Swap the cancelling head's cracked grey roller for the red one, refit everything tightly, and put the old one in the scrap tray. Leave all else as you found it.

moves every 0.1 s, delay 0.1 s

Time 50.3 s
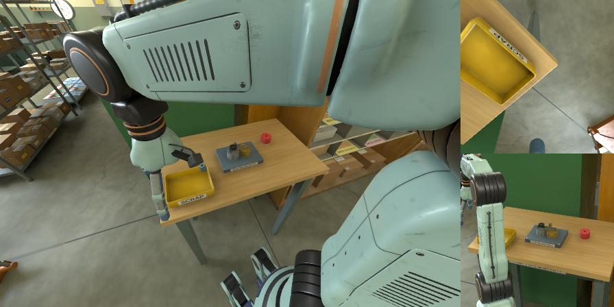C544 R466576304500600500418500443142t500418647i571541647m429541647e543508267

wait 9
R501500502500503500500t500501500i499500500m501500500
R506503511500517500500t500512500i490494500m510494500
R511506521500532500500
R514508527500544500500t500510499i491495499m509495499
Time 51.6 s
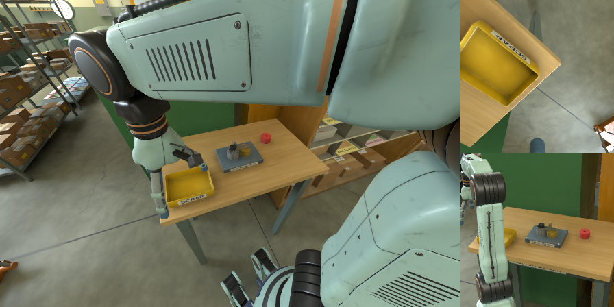C544 R468576308500600500409500458134t500425647i565537647m435537647e543508267

R515508530500551500500t500507499i491495499m509495499
R516508530500554500500t500506500i490495500m510495500
R515508529500554500500t500506500i490494500m510494500
R514507527500553500500t500506500i489494500m511494500
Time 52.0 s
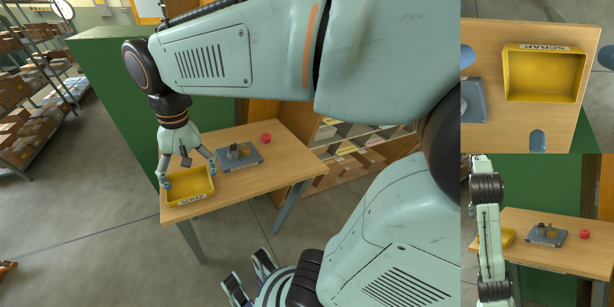C544 R473580319500600499403500523112t500434646i555532646m445532646e541508267

R514507526500554499500t500507500i490494500m510494500
R514507526500555499500t500508500i490494500m510494500
R513507526501554500500t500508500i490494496m510494496
R513507526501554500500t500509500i490494492m510494492
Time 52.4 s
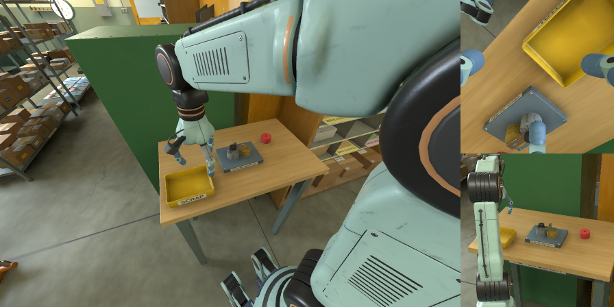C544 R479583330500600499450501587088t500442647i543525647m457525647e538508269

R513507525500554500500t500509500i489494488m511494488
R513507524500553499500t500510498i490494489m510494489
R513507524500554499500t500512493i496497494m504498494
R513507525501554500500t500512489i497498497m503498497
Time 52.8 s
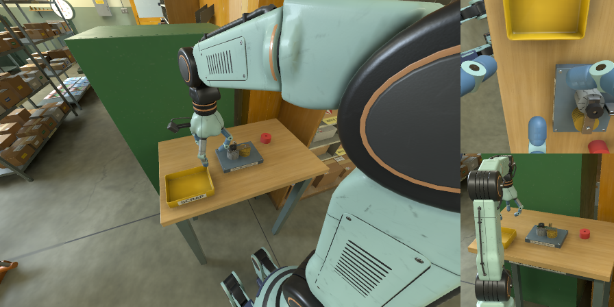C544 R485586341500600499529501596059t500454646i529517635m471517635e535509272

R514507526501554500500t500512488
R514507526500554500500t500512495i492495496m509495496
R514507526500554500500t500498502i499500500m501500500
R514508527500554499500t500498500
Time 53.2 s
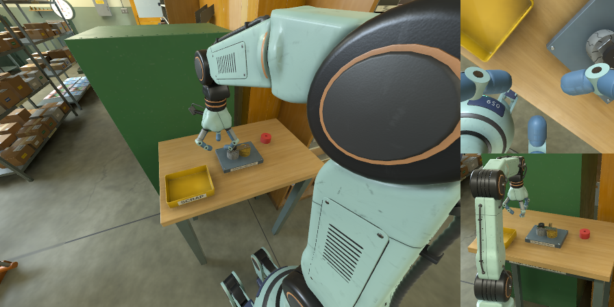C544 R491589352499600500590501545043t500470634i525514632m475514632e532511278

R514508527500554499500t500499497
R515508529500555500500t500507496i492495496m508495496
R516508530501553500500t500514494i482489489m518489489
R515508528501547499500t500498500i501500500m499500500
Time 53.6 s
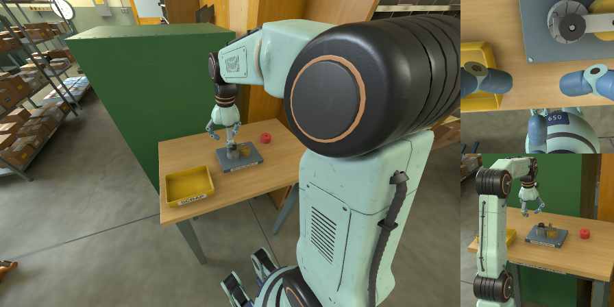C544 R497592364499600499594500465041t500470633i524514632m476514632e529514286

R512507523500538499500t500496501i508505504m492505504
R507504513500522500500
hold
R500500500501501500500
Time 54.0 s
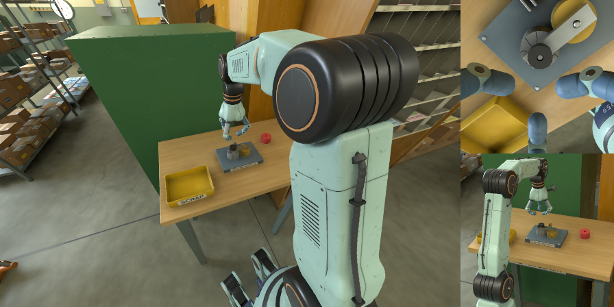C544 R502595374500600499561500421040t500471633i524514632m477514632e528517293

hold
hold
R501512501500502500500i499499500m500499500
R503526502500505500500
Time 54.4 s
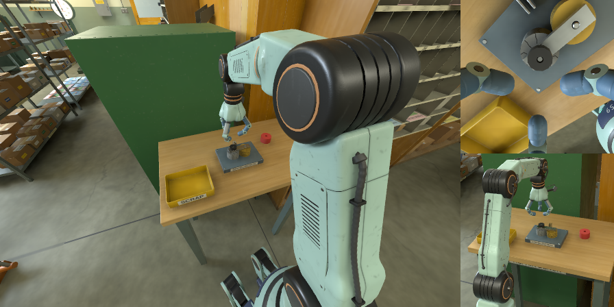C544 R502595374500600500560500420043t500470633i525515632m475515632e528517294

R503536502499507500500
R502537502500507500500
R502529501
R501519500500501500500i501500500
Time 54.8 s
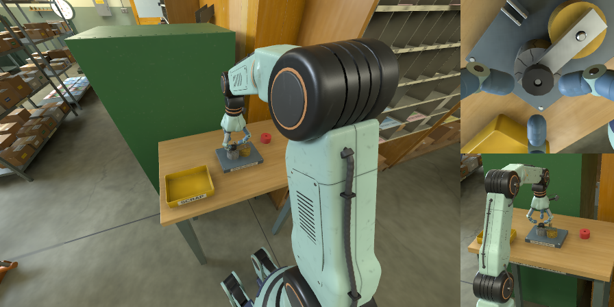C544 R503608375500600500553500415042t500470633i525514632m475514632e527519297

R500508500
hold
hold
Rt500506499i496498500m504498500
hold
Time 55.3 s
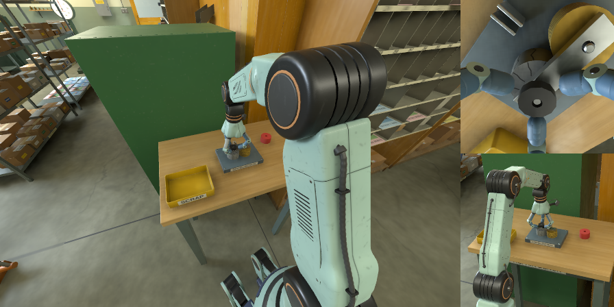C544 R504613375500600500552500415043t500470633i525514632m475514632e527519299

Rt500505500i496498500m504498500
Rt500503500i496498500m504498500
Rt500502500i496498500m504498500
Rt500503500i496498500m504498500
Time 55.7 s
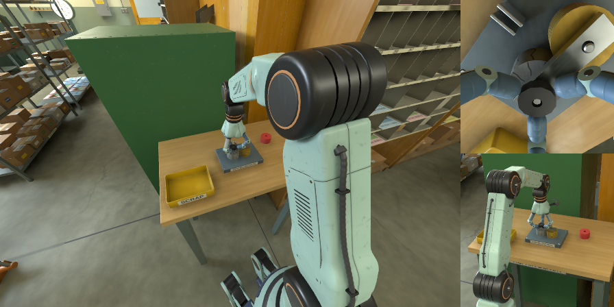C544 R504613375500600500552500415031t500477632i520512632m480512632e527519299

Rt500503500i496498500m502499500
Rt500500499i497499498m503499498
Rt500504497i493496495m508496495
Rt500507495i488493492m512493492
R500500500500496500500t500509495i487493492m513492492
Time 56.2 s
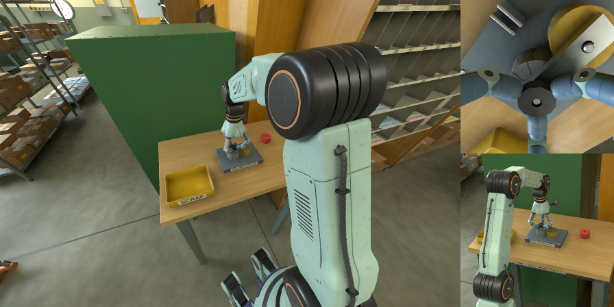C544 R504613375500600500552500415027t500478632i518510632m482511632e527519299

R500500500500477500500t500508496m512493492
R500499500500456500500
R500499500500444500500
R500499500500441500500i489493493
